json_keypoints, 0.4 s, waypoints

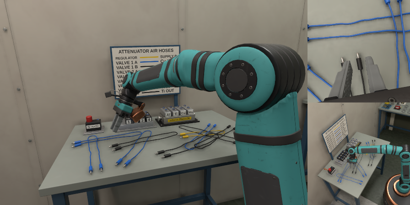R 686 277 88, -10 47 -87, 98 21 0, 24. Camera -80 308 380, 93 -27 -24, -29 -96 -4
{"arm": {"points": [698.2, 220.2, 192.8, 664.8, 272.6, 87.8, 707.8, 281.8, 87.9]}}

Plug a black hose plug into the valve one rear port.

{"arm": {"points": [693.7, 206.9, 114.8, 658.0, 270.8, 17.1, 701.1, 279.7, 17.1]}}
